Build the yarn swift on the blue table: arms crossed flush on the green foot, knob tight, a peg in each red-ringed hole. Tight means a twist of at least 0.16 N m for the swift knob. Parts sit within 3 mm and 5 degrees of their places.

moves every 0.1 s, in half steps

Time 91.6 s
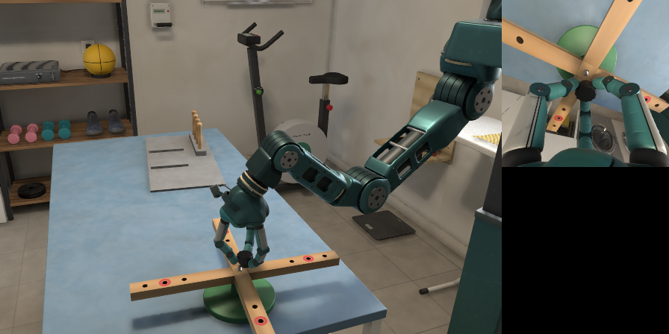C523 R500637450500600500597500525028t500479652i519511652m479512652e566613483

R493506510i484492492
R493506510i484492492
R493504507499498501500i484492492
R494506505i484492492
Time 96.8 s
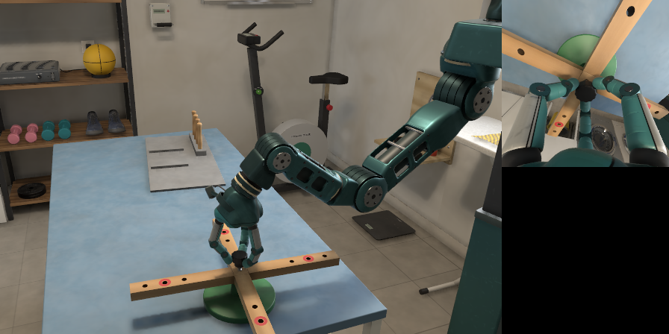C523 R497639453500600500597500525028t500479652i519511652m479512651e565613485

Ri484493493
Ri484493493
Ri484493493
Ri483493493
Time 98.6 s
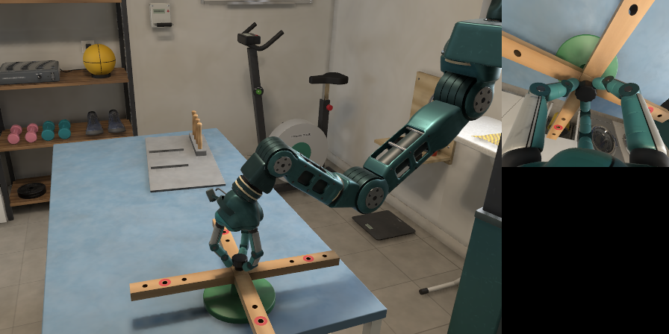C523 R497641453499600500597501524028t500479652i519511652m479512651e566614485

R500502500501522499500i483493492
R500502500500538500500i483493492
R500502500500562500500i483493492
R501502501500590500500i483493492
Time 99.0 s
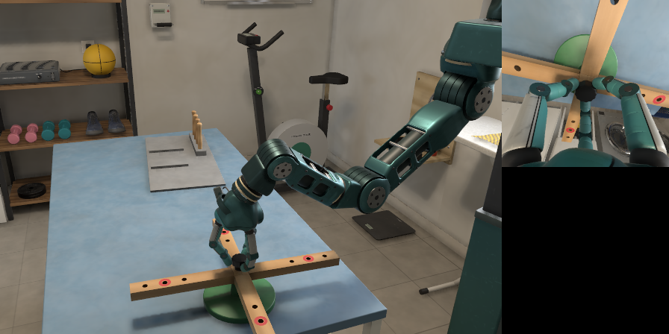C523 R497641453500600500600500495028t500479652i519511652m479512651e566612482

R503502500500608500500i483493492
R501502499500612500500t500511495i484493492
R501502499500600500500t500506498i492497497m508496497
R501502499503582500500t500499500i500500501m499500500
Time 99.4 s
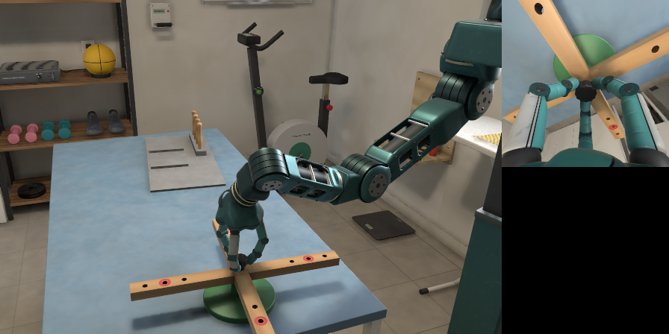C523 R497641454500600499568500426028t500479652i519511652m479512652e563601476

R501502499501552499500i501500500
R500502497t500498500i501501500m499501500
R500502497500488500500t500498500i502501500m498501500
R500500497500458500500t500498500i502501500m497502500
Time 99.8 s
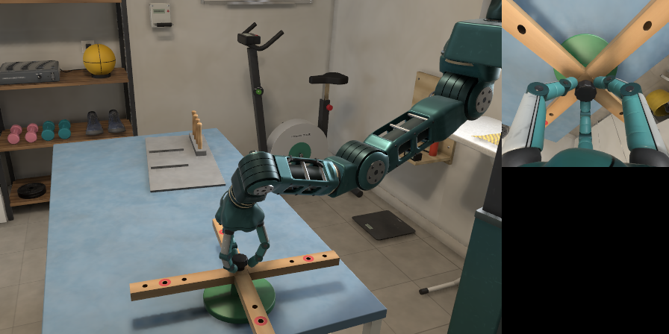C523 R497642453500600500553500415033t500476652i521512653m477513652e561595474

R500500497500428500500t500498499i502501499m498501500
R500500500500404500500m501500500
R501500501500392500500m502499500
R500500503500390500500t500499500m499501500
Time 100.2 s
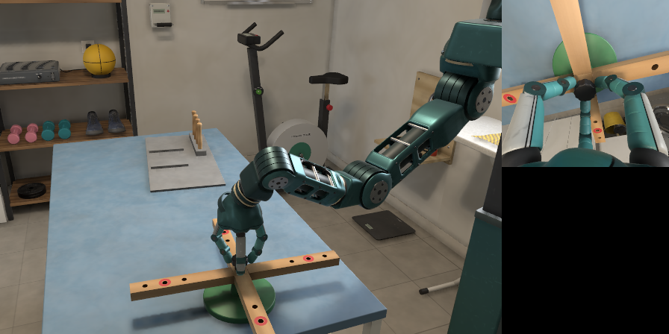C523 R498642453501600501593500464036t500474652i523513652m477514652e565609479

R499500501499400501500t500503501i497498501m503498501
R499500501499420501500m505497501
R500500500500466500500t500504500m508495500
R500500500499520499500t500501500i500500499m505497500
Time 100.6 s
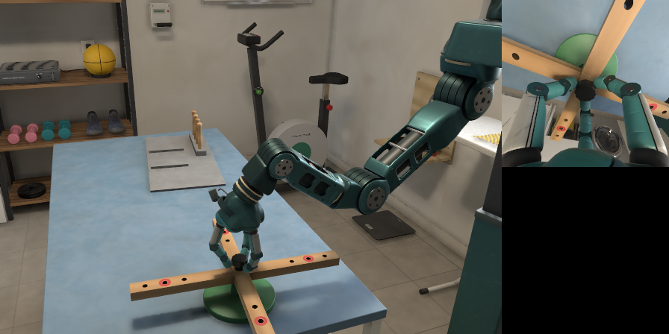C523 R497642453500600501598500518032t500476653i521512653m480512653e566614484

R500500500499566499500t500503499i495497498m504498498
R500502500500596500500t500508497i489493495m509495495
R500500500501608501500t500511495i486491493m512493493
R500500500501612501500t500512495m513493493
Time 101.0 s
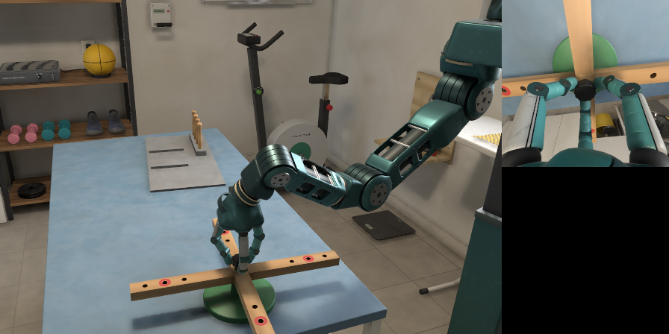C523 R497642453500600500590500457029t500477652i520511652m481511652e565608478

R500500500500600500500t500505498i494496497m506497497
R500498500501580499500t500499500i501500500m499500500
R501498501501536499500t500498500i501501500m499501500
R501500501500480500500t500498500i502501500m498501500
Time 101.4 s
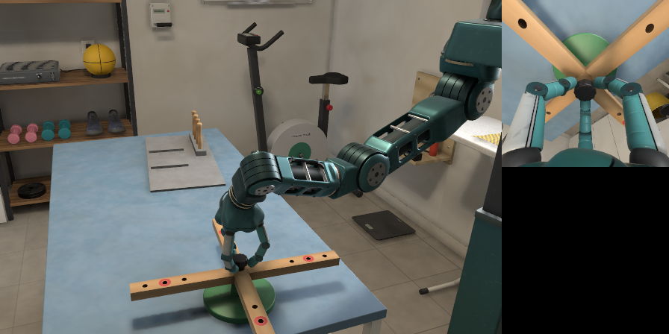C523 R497642453500600500555500416032t500475652i521512652m480512652e561595474

R500500500500434500500t500498500i502501500m498501500
R500500500500404500500t500497500i503502500m498501500
R501500501500392500500i502501500m498501500
R500500503499390501500t500501500i500500501m501500500
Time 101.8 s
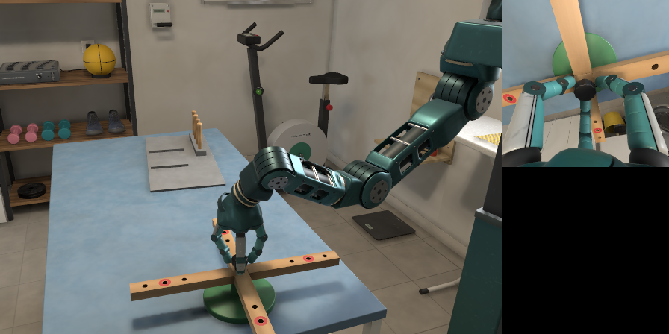C523 R498642453501600500593499464037t500472652i523514652m478513652e565609479

R499500501499400501500t500505500i496498500m504498500
R499500501500420500500
R500500500500464500500t500505500i495497500m504498500
R501500501499520501500t500501499i498499499m501499499
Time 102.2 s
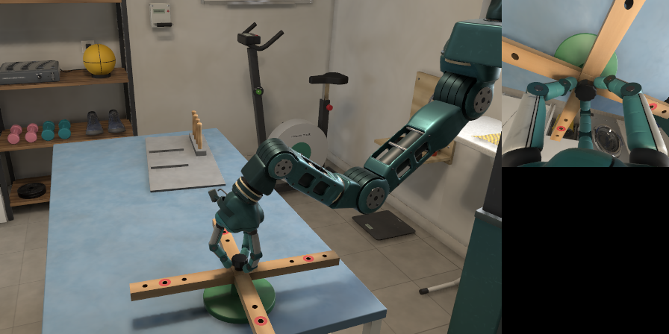C523 R497642453500600501598500518031t500476653i521512653m480512653e566614484

R501500501500566500500t500505497i492496496m508495496
R500502500500596500500t500511495i487492493m514492493
R500500500500608500500t500514494i484491492m517490491
R500498500500612500500t500512495i486492493m516491492
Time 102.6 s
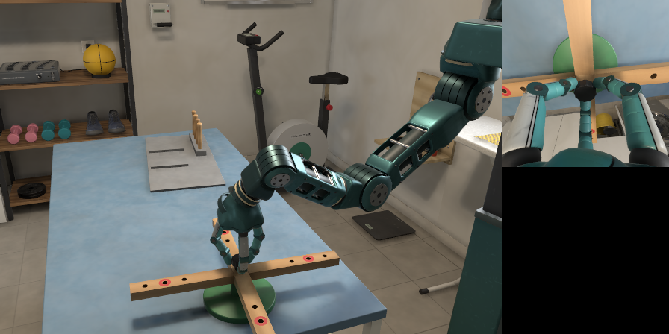C523 R497642453500600500590500457029t500477652i520511652m481511652e565608478

R500498500501600501500t500505498i493496497m507496497
R500498500501580501500t500499500i501500500m499500500
R500498500500536500500t500498500i501501500m499501500
R500498500500480500500t500498500i502501500m498501500
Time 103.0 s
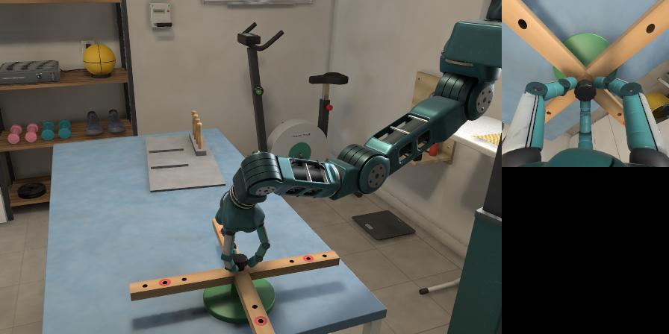C523 R497642453500600500555500416032t500475652i521512652m479512652e561596474

R500500500500434500500t500498500
R500500500500404500500
R501500501500392500500
R501500501500390500500
